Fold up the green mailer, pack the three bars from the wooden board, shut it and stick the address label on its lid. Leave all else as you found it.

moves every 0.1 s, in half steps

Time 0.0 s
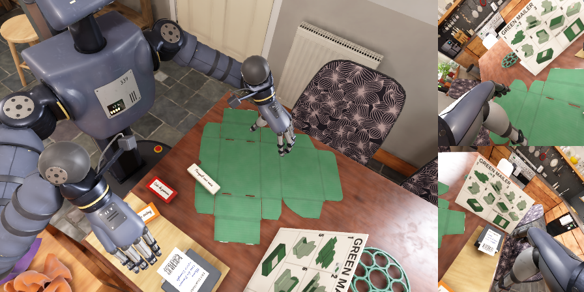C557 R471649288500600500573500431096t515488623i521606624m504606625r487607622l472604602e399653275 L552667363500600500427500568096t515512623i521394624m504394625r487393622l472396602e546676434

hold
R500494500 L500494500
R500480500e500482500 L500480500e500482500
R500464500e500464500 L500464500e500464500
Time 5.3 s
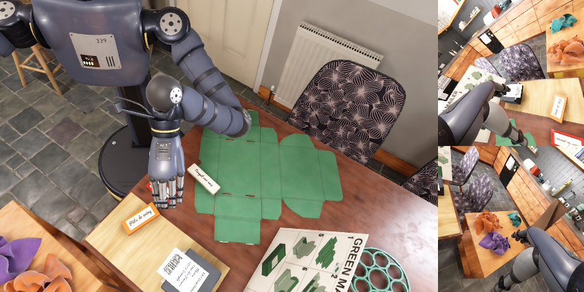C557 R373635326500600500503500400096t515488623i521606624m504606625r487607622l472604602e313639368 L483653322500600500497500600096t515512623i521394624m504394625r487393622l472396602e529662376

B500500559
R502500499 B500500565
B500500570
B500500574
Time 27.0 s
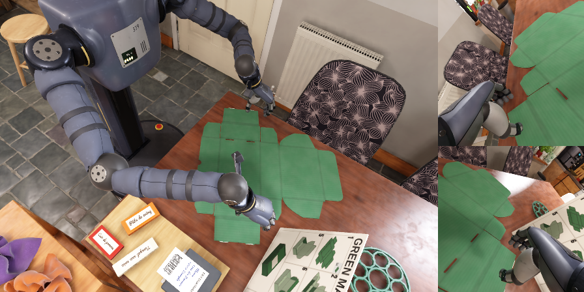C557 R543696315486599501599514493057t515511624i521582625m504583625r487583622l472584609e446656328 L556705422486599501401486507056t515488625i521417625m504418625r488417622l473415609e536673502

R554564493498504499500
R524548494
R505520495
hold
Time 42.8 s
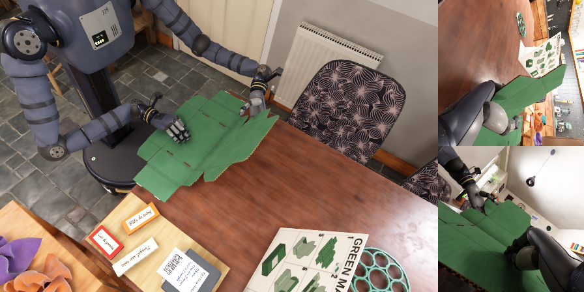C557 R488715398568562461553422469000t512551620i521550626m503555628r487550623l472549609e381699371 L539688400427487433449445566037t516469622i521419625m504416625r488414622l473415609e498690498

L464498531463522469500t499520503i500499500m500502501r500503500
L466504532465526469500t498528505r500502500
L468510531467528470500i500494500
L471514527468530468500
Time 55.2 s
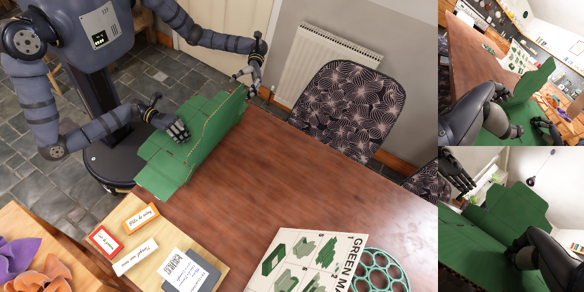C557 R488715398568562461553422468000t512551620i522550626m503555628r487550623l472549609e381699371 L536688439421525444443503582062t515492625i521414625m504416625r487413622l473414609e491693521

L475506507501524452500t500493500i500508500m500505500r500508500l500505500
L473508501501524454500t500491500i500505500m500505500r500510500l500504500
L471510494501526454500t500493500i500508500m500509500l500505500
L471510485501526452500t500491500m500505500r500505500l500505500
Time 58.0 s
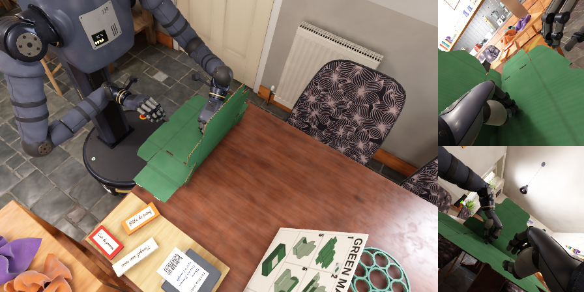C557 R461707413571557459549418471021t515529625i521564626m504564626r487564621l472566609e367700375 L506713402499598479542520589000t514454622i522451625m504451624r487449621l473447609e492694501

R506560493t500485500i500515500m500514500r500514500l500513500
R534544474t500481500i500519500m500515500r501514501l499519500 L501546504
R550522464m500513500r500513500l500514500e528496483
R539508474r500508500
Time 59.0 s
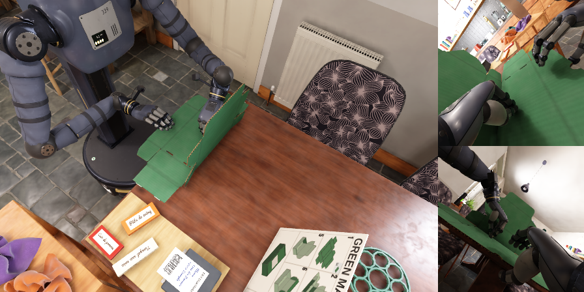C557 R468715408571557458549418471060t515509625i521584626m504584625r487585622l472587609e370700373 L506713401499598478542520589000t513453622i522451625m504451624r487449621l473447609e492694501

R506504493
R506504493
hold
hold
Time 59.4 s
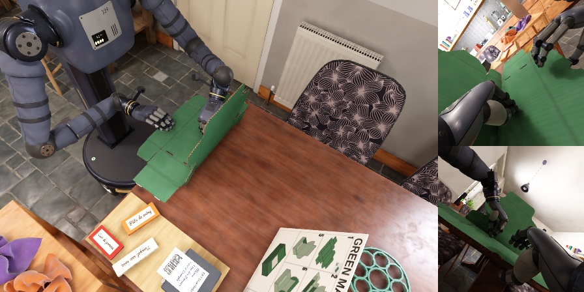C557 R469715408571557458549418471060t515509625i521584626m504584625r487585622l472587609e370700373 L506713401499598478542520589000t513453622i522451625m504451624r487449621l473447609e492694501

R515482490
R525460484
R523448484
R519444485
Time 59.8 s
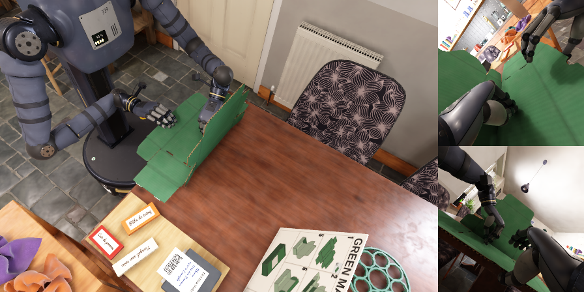C557 R472706406571557459550418471065t515504624i521584626m504584625r487585622l472587609e372699372 L506713402499598478542520589000t513453622i522451625m504451624r487449621l473447609e492694501

R527446479t501506500e522490481
R537454473t500508500
R547464466t500510500
R555478460t500513500
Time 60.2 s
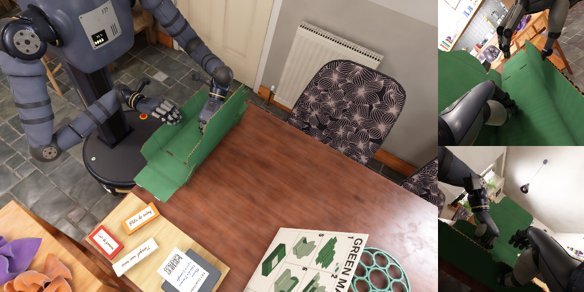C557 R479697401571558459550418471067t515502624i521584626m504584625r487585622l472587609e377697368 L506713402499598478542520589000t513453622i522451625m504451624r487449621l473447609e492694501

R560496457t500514500
R557510460t501514500
R542516468t501514500e521490485
R529518477t501513500e512492487
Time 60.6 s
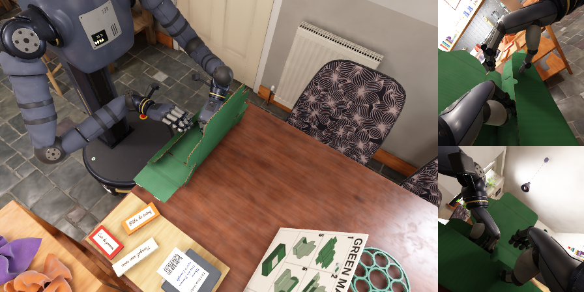C557 R487698395571557459550418471056t515513624i521584626m504584625r487585622l472587609e382696366 L506713402499598478542520589000t513453622i522451625m504451624r487449621l473447609e492694501

R521520483e505498495
R519522485
R519524483500500500500t501502501
R522528481t501500501
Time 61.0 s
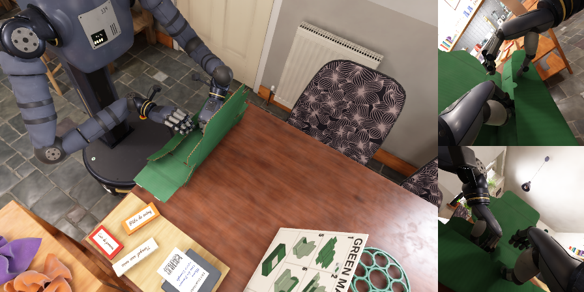C557 R489699394571558460550418471053t514516624i521584626m504584625r487585622l472587609e383695366 L506713402500598478542520589000t513453622i522451625m504451624r487449621l473447609e492694501

R522526481t501498501
R520524481t502496501
Rt502494501
Rt502493502
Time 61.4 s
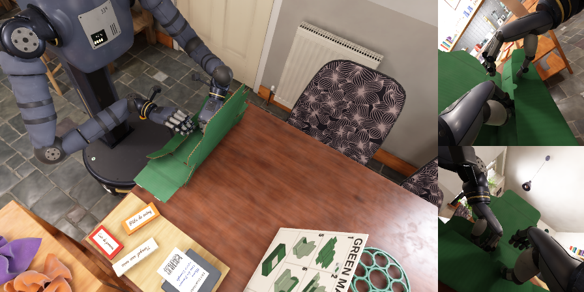C557 R489700394571558460550419471053t514517624i521584626m504584625r487585622l472587609e383695365 L506713402500598478542520589000t513453622i522451625m504451624r487449621l473447609e492694501

Rt502492502
Rt502490501
Rt502489501
Rt502488500
Rt502487500
Rt503486500
Rt503486500
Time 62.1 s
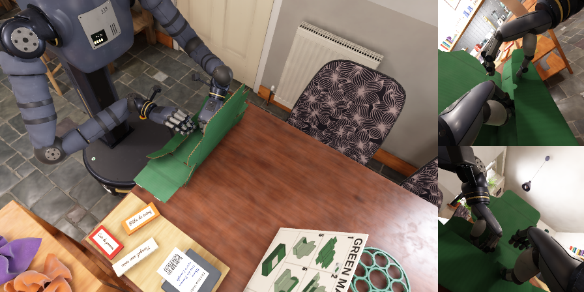C557 R489699394571558460550419471055t515514624i521584626m504584625r487585622l472587609e383695365 L506713402500598478542520589000t513453622i522451625m504451624r487449621l473447609e492694501

Rt503485500
Rt503484500
Rt503484500
Rt503483500
Rt502482500
Rt502481500
Rt502481499
Rt503480499
Rt503480498
Rt503479498
hold
Rt502479498
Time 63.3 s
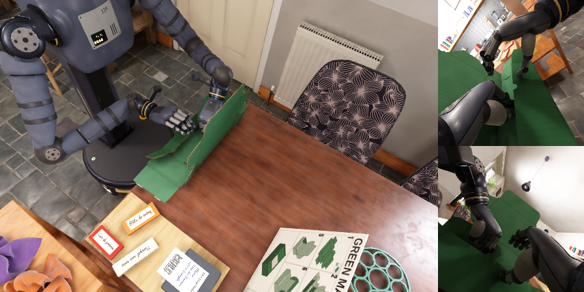C557 R490699393571558460550418471058t515511624i521584626m504584625r487585622l472587609e383695365 L506713402500598478542520589000t513453622i522451625m504451624r487449621l473447609e492694501

hold
Rt503480499
Rt503482499
hold
Rt503482498
Rt503483498
Rt503484498
Rt503485499
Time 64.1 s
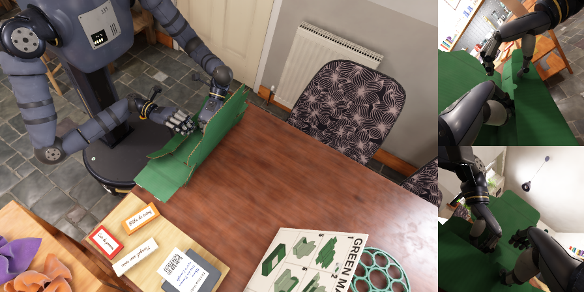C557 R490699393571558460550418471058t515511622i521584626m504584625r487585622l472587609e383695365 L506713402500598478542520589000t513453622i522451625m504451624r487449621l473447609e492694501

Rt504486499
Rt504487499
hold
hold
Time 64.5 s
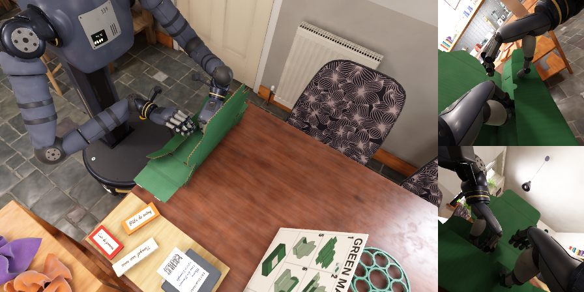C557 R490700393571558460550418471058t516511620i521584626m504584625r487585622l472587609e383695365 L506713402500598478542520589000t513453622i522451625m504451624r487449621l473447609e492694501

hold
hold
Rt503487501
hold
hold
hold
hold
hold
hold
hold
hold
hold
hold
hold
hold
hold
hold
hold
Rt502487501
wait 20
R485500510
R452480530498500499500
R428486536497498497500e454502501
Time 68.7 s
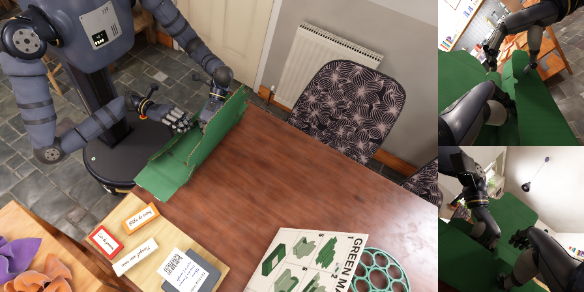C557 R485697397571558460550418471069t517501621i521584626m504584625r487585622l472587609e380696366 L506713401499598478542520589000t513453622i522451625m504451624r487449621l473447609e492694501

R415506530497494495500t499502501e436492490
R408522509501486496500t498509502e415472470
R406528488505480497500t498510502e399444446
R409530462514474502500t498507502e396410429
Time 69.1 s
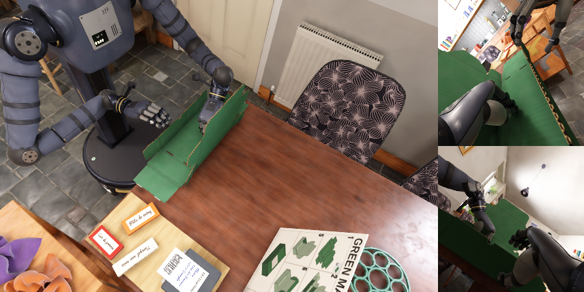C557 R465700400576556467550417476063t516506623i521584626m504584625r487585622l472587609e363690360 L506713401499598478542520589000t513453622i522451625m504451624r487449621l473447609e492694501

R416530445525472507500t499503501e399382423
R429530436534472512500e410366431
R442526434541472518500e426360446
R456520442544478521500
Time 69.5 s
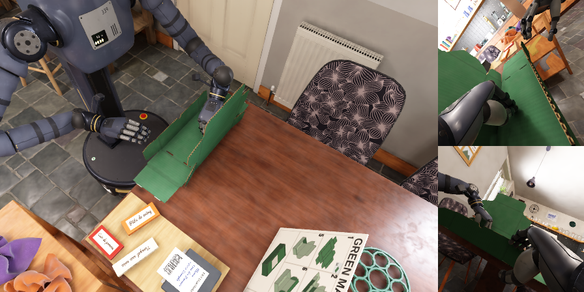C557 R448706389575566497562428470060t515509624i521584626m504584625r487585622l472587609e343662345 L506713401499598478542520589000t513453622i522451625m504451624r487449621l473447609e492694501

R469514454545484523500
R483510466547490524500
R491506473549496526500
R498502479548498528500
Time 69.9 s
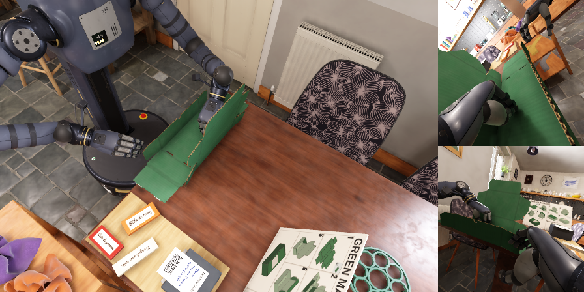C557 R442708382562574528576454454060t515509624i521584626m504584625r487585622l472587609e336645342 L506713401499598478542520589000t513453622i522451625m504451624r487449621l473447609e492694501

R501500484546500528500
R502500486544502527500
R504500487544502529500
R505500489537500523500
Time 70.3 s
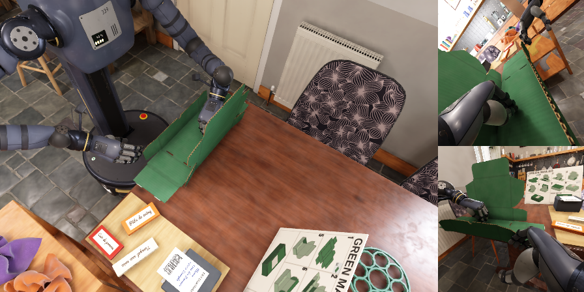C557 R441707381547571553582488444060t515509624i521584626m504584625r487585622l472587609e335638342 L506713401499598478542520589000t513453622i522451625m504451624r487449621l473447609e492694501

R504500493528500518500
R504502493524502517500
R512502489520502512500m500501500
R531506480510500503500
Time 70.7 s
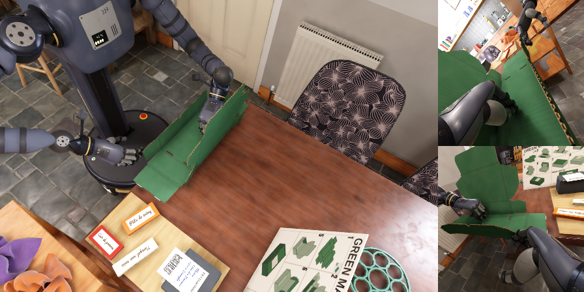C557 R441706380540565565582508443060t515509624i521584626m504584625r487585622l472587609e336636341 L506713401499598478542520589000t513453622i522451625m504451624r487449621l473447609e492694501

R548510470499500496500t500498500i500502500m500502500r500502500l500502500
R557510468494500492500
R560508473496500493500t500496500i500504500m501504500r500504500l500503499
R563504485498502493500m501504500e544526485
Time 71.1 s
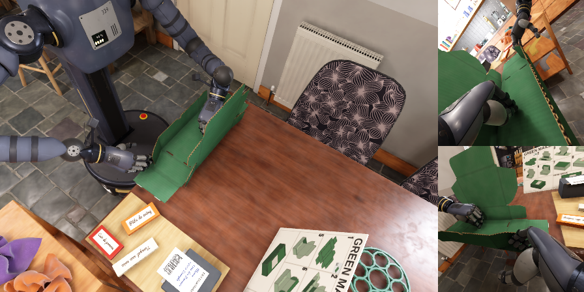C557 R452708374542564564582502443064t515507624i521585626m504586625r487587622l472589609e343642338 L506713401499598478542520589000t513453622i522451625m504451624r487449621l473447609e492694501

R563502497502502492500t500497500i500505500m500504500r500503500l500503499
R561500513507500491500i500505500l501500500
R552500527513500491500t500502500i500501500m500499500r500497500l500498501
R543498537518500488500t501511500i500495500m500497500l500497501
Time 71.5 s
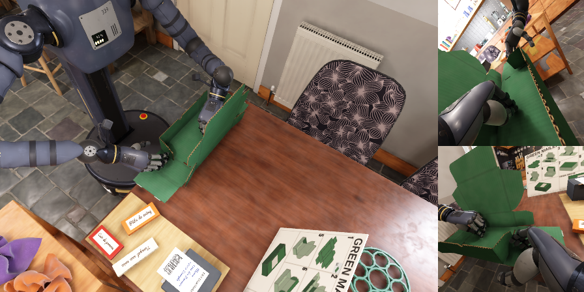C557 R464707377547558567582500443070t515505624i521589626m504590625r487589622l473590609e352650336 L506713401499598478542520589000t513453622i522451625m504451624r487449621l473447609e492694501

R534496543523500484500t501520499i500489499m500494499r500493500l500494500
R519494537526500482500t502529496i500484499m500492499
R507496525523502484500t501525495i500485498m500490499r500492500l500493500
R502500513513502491500t502524493i500483497m500487499r500491500l500492500
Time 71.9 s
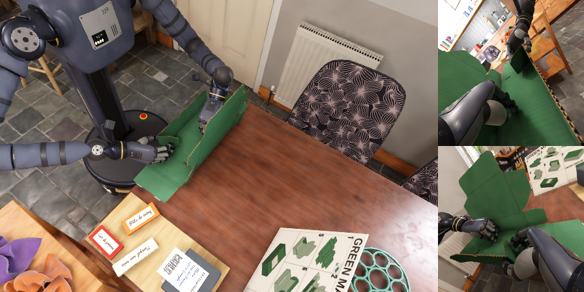C557 R468705386553540575582499443032t515531622i520574625m504581624r487582622l473583609e350664343 L506713401499598478542520589000t513453622i522452625m504451624r487449621l473447609e492694501

R505502505505500497500i500486497
R505500504t503516494i500484496m500488498r500494500l500494500
R503502503t503513496i500487497m500490499r500491500l500491500
Rt502511496i500489497m500492499r500490500l500491500
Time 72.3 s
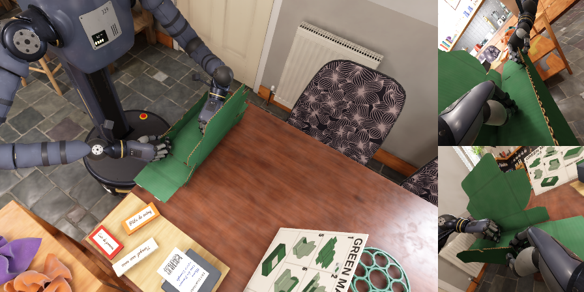C557 R468705387553537576582499443005t516544618i520561623m504566623r487572622l472573609e349666344 L506713401499598478542520589000t513453622i522452625m504451624r487449621l473447609e492694501

Rt502511496i500488497m500494499r500491500l500491500
Rt502512495i500487496m500495499r500494500l500494500
Rt503513495i499486496m500496500r500496500l500495500
Rt503515494i499486495m500496500r500497500
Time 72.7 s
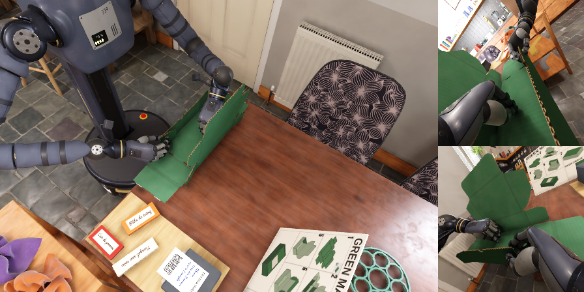C557 R468704387553537576582499443001t516544619i521560624m504560623r487562622l472564609e349666345 L506713401499598479542520589000t513453622i522452625m504451624r487449621l473447609e492694501

Rt503516493i499485495m500496499r500497500l500497500
R506504500t503517493i500484495m500495499r500497500l500497500
Ri500484494r500497500
Rt503515494i500485495r500497500l500498500
R508504500t502510496i499488496l500498500
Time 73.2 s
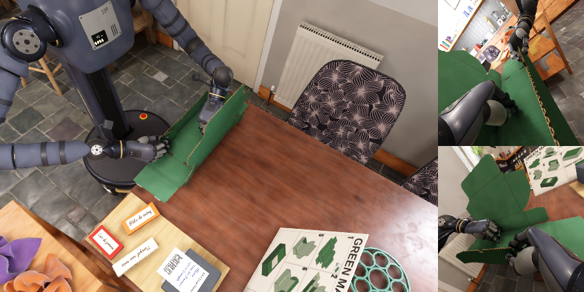C557 R468704387554537576582499442000t516544621i521560624m504559624r487558622l472560609e349666344 L506713401499598479542520589000t513453622i522452625m504451624r487449621l473447609e492694501

R511504497t501505498i500493498m500498499r500499500l500499500
R514504494t500502499i500499499m500499500r500501500l500501500
R516504488t500500499i500501500m500501500r500502500l500502500
R517504484t500499500i500502500m500503500r500504500l500504500
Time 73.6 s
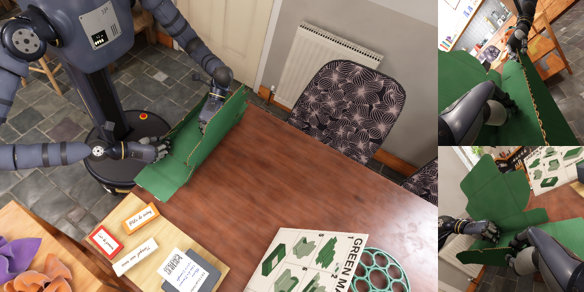C557 R469704386553537576582499443003t516541621i521561625m504558624r487558622l472560609e351665344 L506713401499598479542520589000t513453622i522452625m504451624r487449621l473447609e492694501

R516504480t500501500i500500499m500502500r500501500l500502500
R512504474t500502499i500502500m500503500r500502500l500502500
R507504469t500498499i500506500m500506500r500507500l500507500
R498506462t499486500i500516501m500515501r500514500l498517500
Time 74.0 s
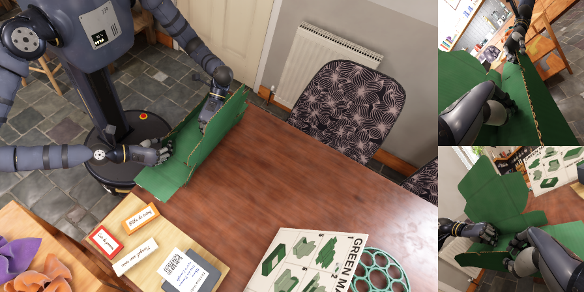C557 R471704383553537576582499443017t516531624i521563624m504563623r487562622l472564609e352664342 L506713401499598478542520589000t513453622i522451625m504451624r487449621l473447609e492694501

R488506453t499494500i500507501m500507502r500509500l500508500
R478506446t498486500i500511500m500511501r500510499l501511500
R471502442497500503500t499491500i500504500m500505500l502504500
R465496432490500507500t500486500i500513500m500513500r500512500l501512500
